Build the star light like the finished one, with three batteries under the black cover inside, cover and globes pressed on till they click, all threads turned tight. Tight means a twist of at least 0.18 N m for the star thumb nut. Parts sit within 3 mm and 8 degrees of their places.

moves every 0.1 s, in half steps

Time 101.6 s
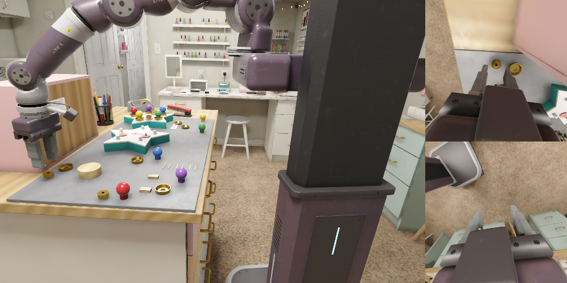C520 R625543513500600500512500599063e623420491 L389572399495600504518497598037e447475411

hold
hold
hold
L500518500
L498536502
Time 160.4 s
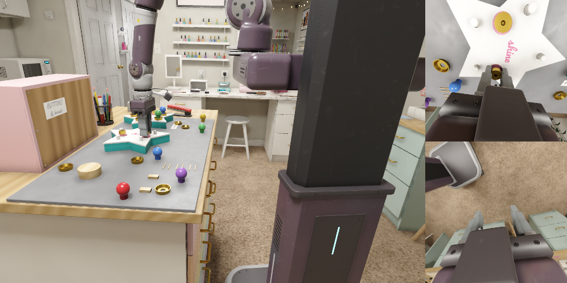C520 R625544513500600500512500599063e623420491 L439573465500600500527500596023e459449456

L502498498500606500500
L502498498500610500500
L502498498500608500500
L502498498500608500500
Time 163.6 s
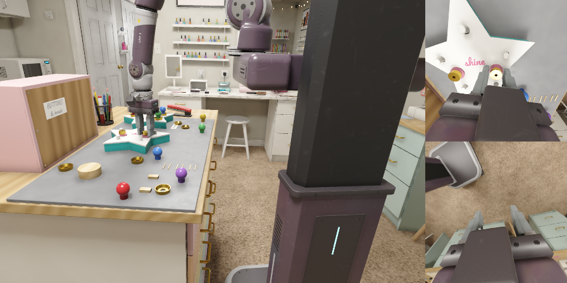C520 R625544513500600500512500599063e623420491 L439573465500600500596500472033e460450456

L502498498500394500500
L502498498500392500500
L502498498500394500500
L502498498500394500500
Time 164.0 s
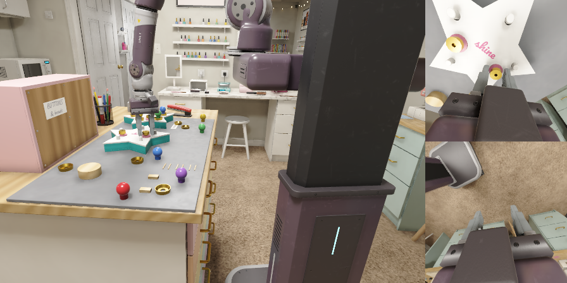C520 R625544513500600500512500599063e623420491 L439573464500600500587500549033e460449456

L502498498500394500500
L502498498500394500500
L502498498500394500500
L500496498500396500500
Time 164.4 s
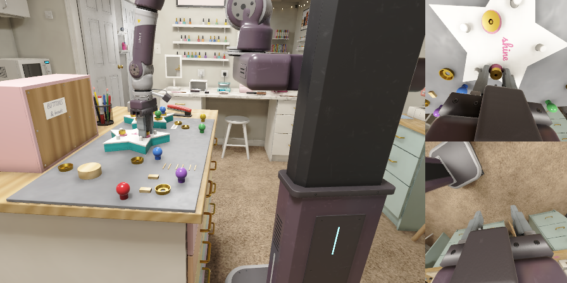C520 R625544513500600500512500599063e623420491 L439573464500600500527500596033e460450456

L500496500500394500500
L502498500500394500500
L502498498500396500500
L502498498502394500500
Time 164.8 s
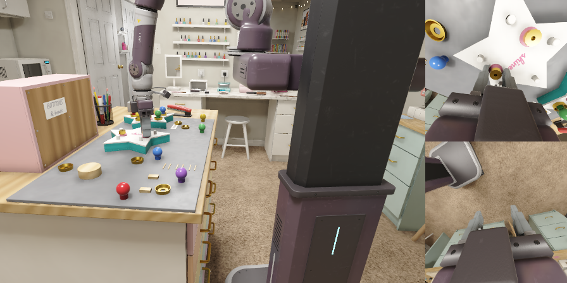C520 R625544513500600500512500599063e623420491 L439573465501600499452501588033e459450456

L502498498502394502500
L502498498500392500500
L502498498500394500500
L502498498500394500500
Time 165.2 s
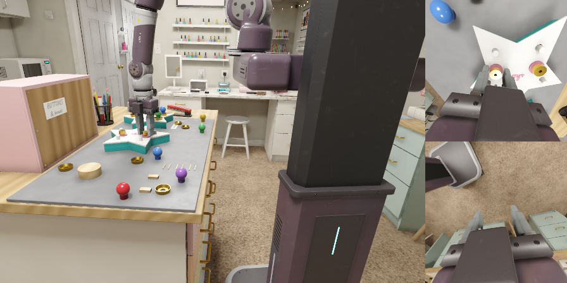C520 R625544513500600500512500599063e623420491 L439573465500600500407500537033e459449456

L502498498500392500500
L502498498500394500500
L502498498500402500500
L502498498500438500500
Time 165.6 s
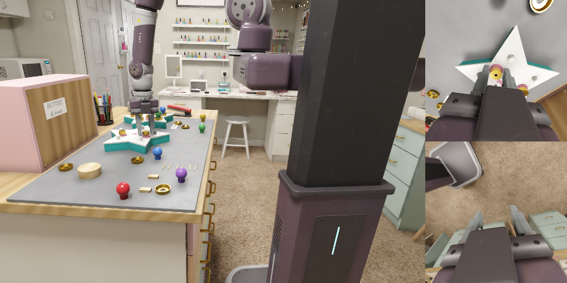C520 R625544513500600500512500599063e623420491 L439573465500600500412500453033e459449456

L502498498500476500500
hold
L502498498500500500479
hold
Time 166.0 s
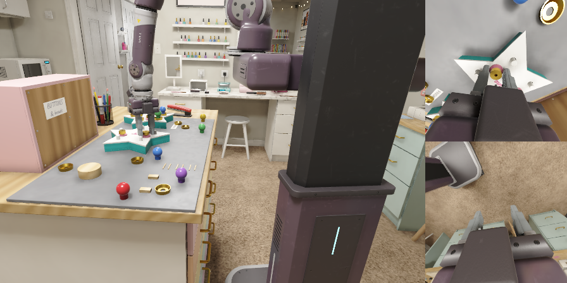C520 R625544513500600500512500599063e623420491 L439573465500600500417500444031e459449456

hold
hold
L500498498500508500500
L500498498500544500500
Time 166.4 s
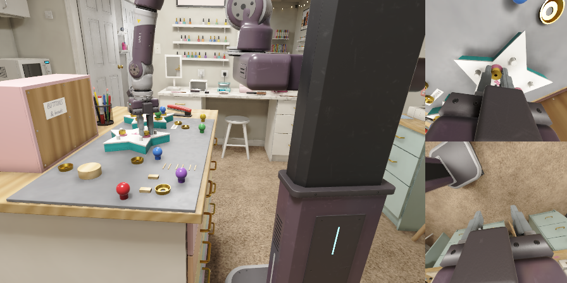C520 R625544513500600500512500599063e623420491 L439573465500600500417500444023e459449456

L502498498500584502500
L502498498500602502500
L502498498500606500500
L502498498500606500500
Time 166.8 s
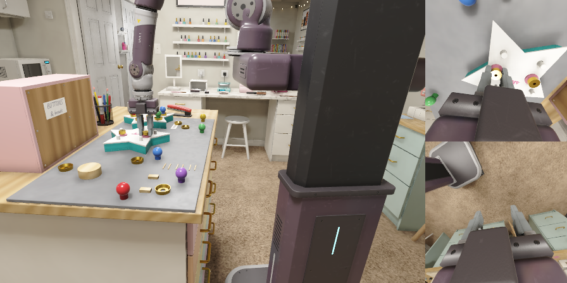C520 R625544513500600500512500599063e623420491 L439573465500600500401500511023e459449456

L502498498500606500500
L502498498500606500500
L502498498500606500500
L502498498500606500500
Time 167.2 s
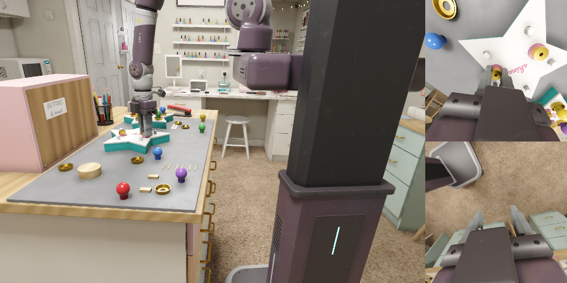C520 R625544513500600500512500599063e623420491 L439573465500600500437500578023e459449456

L502498498500608500500
L502498498500606500500
L502498498500604500500
L502498498500606500500
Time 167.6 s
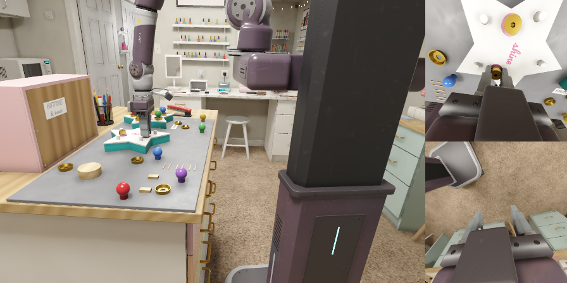C520 R625544513500600500512500599063e623420491 L439573465500600500502500600023e459449456

L502498498500606500500
L502498498500606500500
L502498498500606500500
L502498498500608500500
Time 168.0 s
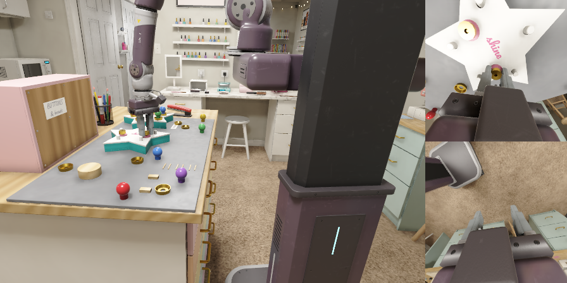C520 R625544513500600500512500599063e623420491 L439573465500600500578500563023e459449456

L502498498500608500500
L502498498500606500500
L502498498500606500500
L502498498500606500500
